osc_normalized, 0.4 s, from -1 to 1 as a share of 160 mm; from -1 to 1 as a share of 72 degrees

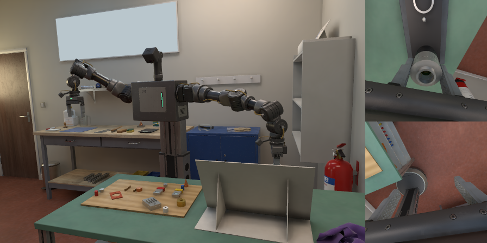R 454 -365 390, 0 0 -100, 0 -100 0, 110. L 314 826 140, 0 0 -100, -97 -25 0, 52. Base. Camera 1616 1050 557, -87 -48 -14, -48 88 -4

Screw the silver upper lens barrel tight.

[0.000, 0.000, 0.000, 0.000, 0.000, 0.000, -1.00, 0.000, 0.000, 0.000, 0.000, -0.001, 0.018, 0.24, 0.000, 0.000, 0.000]
